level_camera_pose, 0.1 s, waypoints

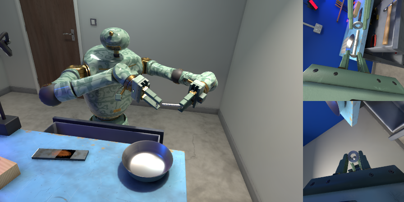R 40 309 621, 77 38 -51, -11 87 48, 32. L 139 314 617, -64 27 -72, 1 94 34, 23. Camera 1313, 2 43 90, 100 -5 0
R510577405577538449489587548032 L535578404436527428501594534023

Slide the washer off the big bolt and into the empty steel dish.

R507577396571551452462585535022 L520580394445535424495589545000
